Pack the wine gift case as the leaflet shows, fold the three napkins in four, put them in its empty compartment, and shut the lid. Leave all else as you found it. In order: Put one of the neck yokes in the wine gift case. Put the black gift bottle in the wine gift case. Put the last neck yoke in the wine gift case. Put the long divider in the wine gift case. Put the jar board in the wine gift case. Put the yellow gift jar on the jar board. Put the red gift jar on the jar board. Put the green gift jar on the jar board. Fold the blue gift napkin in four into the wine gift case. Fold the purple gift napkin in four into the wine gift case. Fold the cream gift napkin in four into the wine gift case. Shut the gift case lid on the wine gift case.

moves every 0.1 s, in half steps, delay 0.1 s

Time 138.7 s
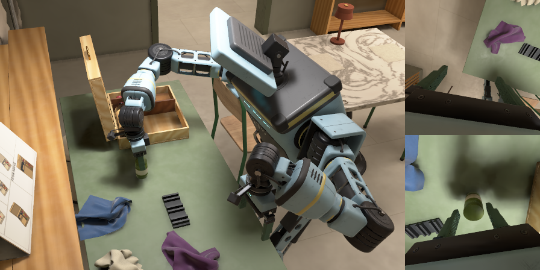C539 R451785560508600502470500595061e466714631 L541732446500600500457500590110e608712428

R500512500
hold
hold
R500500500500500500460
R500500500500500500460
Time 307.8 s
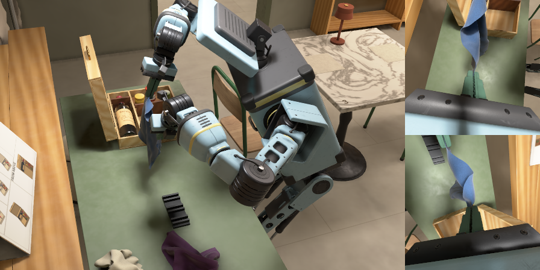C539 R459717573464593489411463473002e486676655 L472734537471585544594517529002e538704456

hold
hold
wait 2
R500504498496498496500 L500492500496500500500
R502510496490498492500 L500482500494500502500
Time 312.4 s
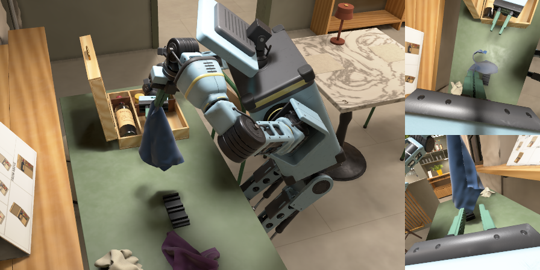C539 R463750576509514401400500491032e495754698 L471701536465593511591531529002e531681471

hold
hold
hold
hold
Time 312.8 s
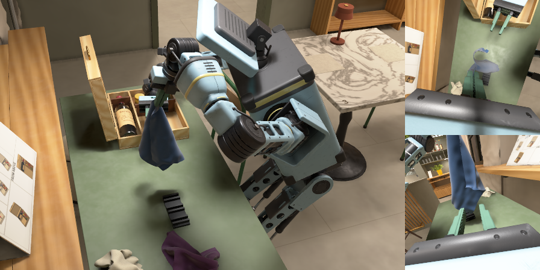C539 R463750576509514401400500491032e495753697 L471701536465593511591531529002e531681471

hold
hold
hold
hold
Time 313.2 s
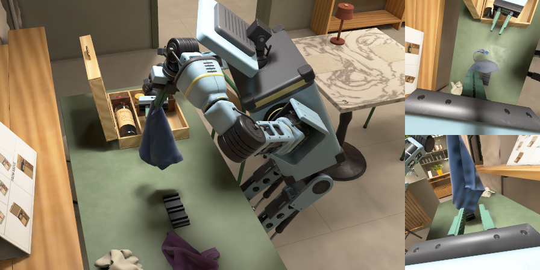C539 R463750576509514401400500491032e495753697 L471701536465593511591531529002e531681471

hold
hold
hold
hold
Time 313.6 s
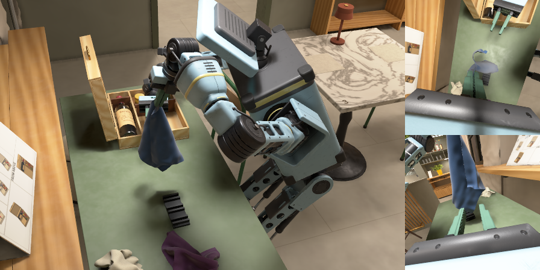C539 R463750576509514401400500491032e495753697 L471701536465593511591531529002e531681471

hold
hold
hold
hold
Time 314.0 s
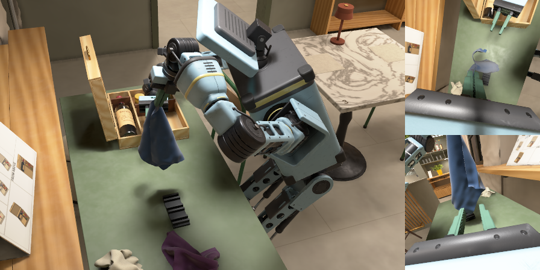C539 R463750576509514401400500491032e495753697 L471701536465593511591531529002e531681471

hold
hold
hold
hold
hold
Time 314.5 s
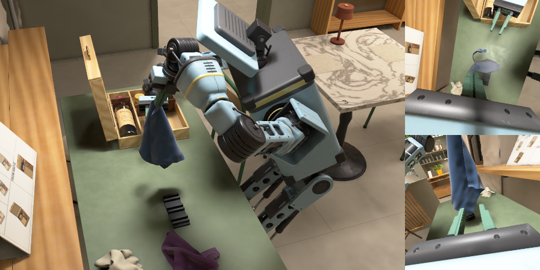C539 R463750576509514401400500491032e495753698 L471701536465593511591531529002e531681471

hold
hold
hold
hold
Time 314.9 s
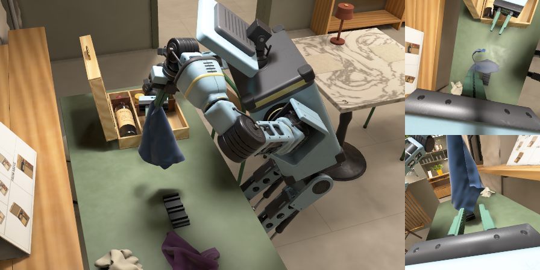C539 R463750576509514401400500491032e495753698 L471701536465593511591531529002e531681471

R500498494500506500500 L500500500500496500500
R502494488500510500500 L500500502500488500500
R502490482500514500500 L500500504500482500500
R502488478500518500500 L500500504500478500500
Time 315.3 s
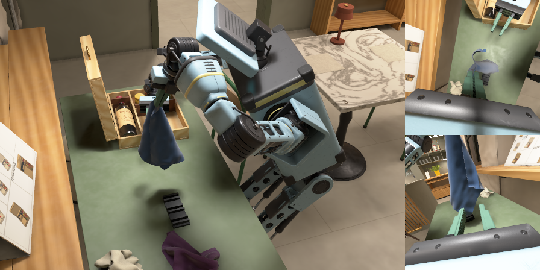C539 R464749574504514401400500496032e494751698 L471701536464593509589531534002e530680472

R502488478498520500500 L500498502500476500500e502482512
R502488480498518500500 L500498502500476500500
R508488484500512500500e480444496 L500500504500480500500
R508492488500508500500e494496494 L500500502500486500500
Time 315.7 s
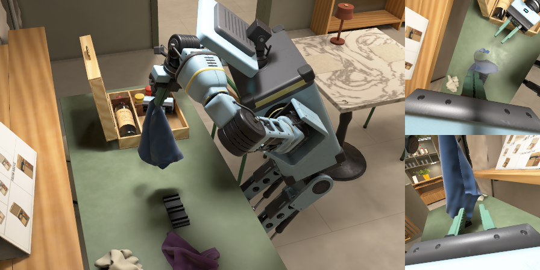C539 R464747569490513401400499510032e489739698 L471701537463593502581531549002e530676475

R502496490500508498500e504534490 L500500502500488500500
R498494490500510498500e508548488 L500500502500490500500
R498494492498510500500e510550486 L500500502500490500500
R500494490498510500500e512558480 L500502502500488500500
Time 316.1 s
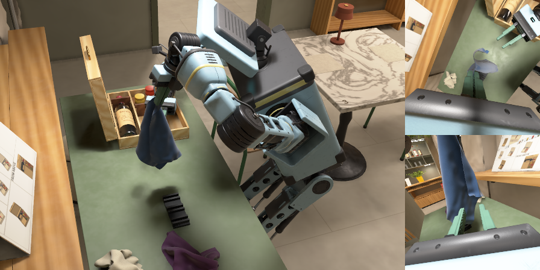C539 R464745567484513402401500516032e490747695 L471701537463593499577531556002e530675476

R500490484500516500500e514570466 L500500502500480500500
R500488478500520500500e515576452 L500498504500474500500
R500486476498522500500e513572446 L500498504500472500500
R502486478498524500503 L500500504500474500500
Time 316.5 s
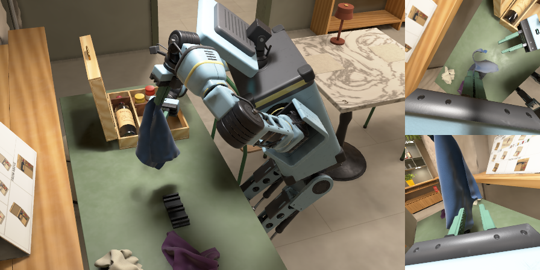C539 R464743563472512405404500528032e493762686 L471701538464593493567531568002e529673479

R502486478500524500500 L500502504500474500500
R502486478500522502500 L502500504500474500500
R500488480498518502500 L502500504500476500500
R502490484498514500500 L500500502500480500500
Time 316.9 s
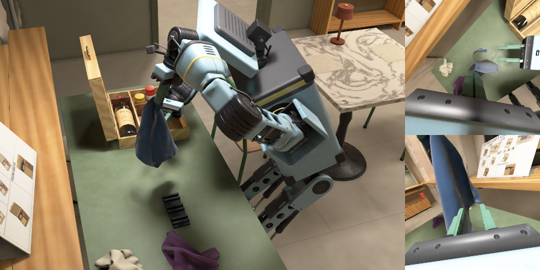C539 R465740558456511411410500544035e495772674 L472701539466593486552531580002e528670483

R502492490500512500500 L500500502500486500500
R500494494500508500500 L500500502500492500500
hold
hold
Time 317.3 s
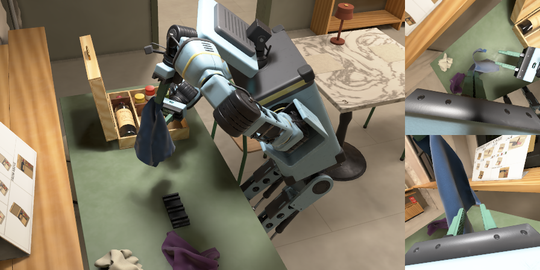C539 R465738556450510414414500551035e495774668 L472701539468593483544531584002e527670484

hold
hold
hold
hold
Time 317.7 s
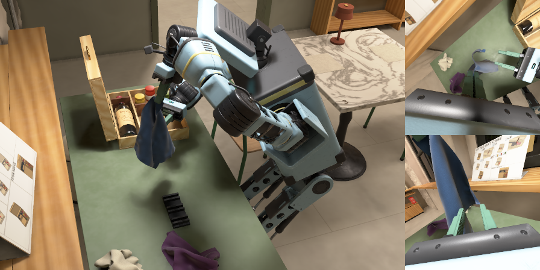C539 R465738556450510414414500551035e495774668 L472701539468593483544531584002e527670484

hold
hold
hold
hold
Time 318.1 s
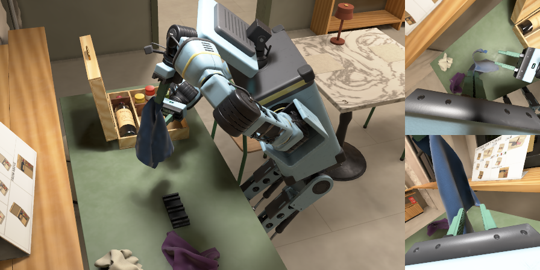C539 R465738556450511414414500551035e495774668 L472701539468593483545531584002e527670484

hold
hold
hold
hold
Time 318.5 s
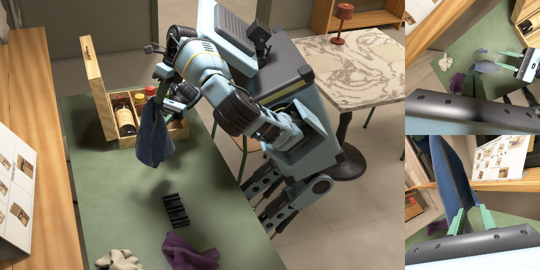C539 R465738556450511414414500551035e495774668 L472701539468593483545531584002e527670484

hold
Re492488506
R502500498e476464520
Re466446528
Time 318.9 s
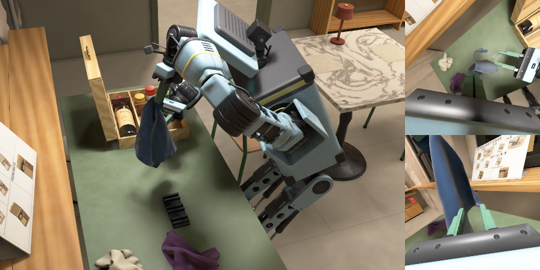C539 R465738556450510414414500551035e493771670 L472701539468593483545531584002e527670484

Re466440528
R500502500e468438526
Re470438522
Re472438518
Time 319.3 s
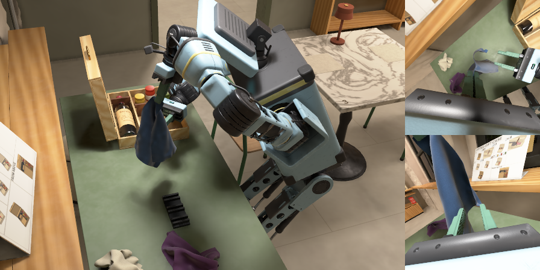C539 R465738556449510414414500551035e486758676 L472701539468593483545531584002e527670484

Re476438514
Re478436512
Re482440508
hold
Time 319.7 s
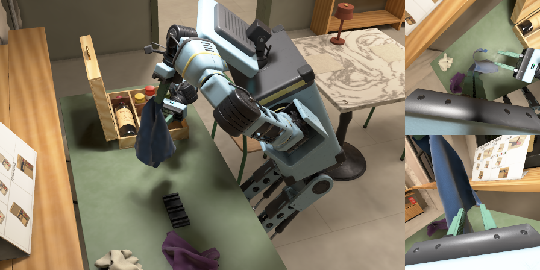C539 R465738556449510414414500551035e482744679 L472701539468593483545531584002e527670484

R500502500502500500500
R500502500
hold
hold
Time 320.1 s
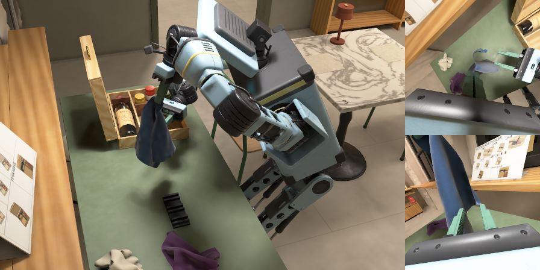C539 R465738556449510415414500551035e481743679 L472701539468593483545531584002e527669484

R494500494
R488502486
R482502480
R478502476e492494480
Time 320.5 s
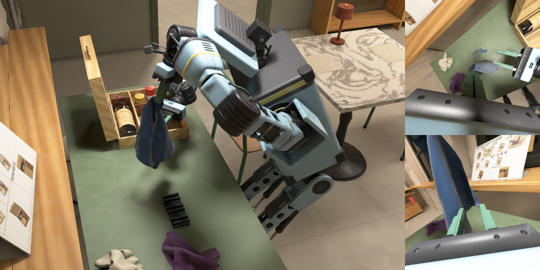C539 R463739554449511414414500551035e480743676 L472701539468593483545531584002e527669484

R474502472e492492476
R474504470500500500497e492496474
R478504472
R484504476
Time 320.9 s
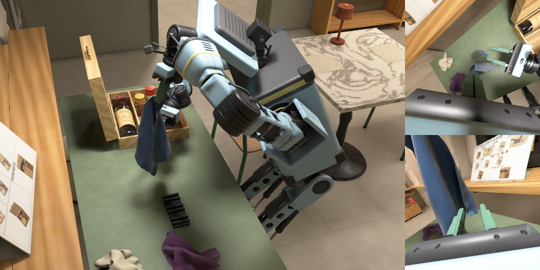C539 R457739548449511414414500551032e479742671 L472701539468593483545531584002e527670484

R488502482
R492502488
R496500494
hold
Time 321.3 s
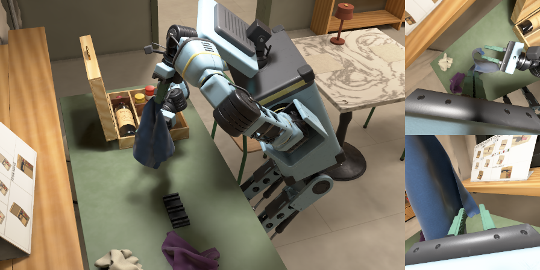C539 R455740545449511414414500551032e478743668 L472701539468593483545531584002e527670484

hold
hold
hold
hold
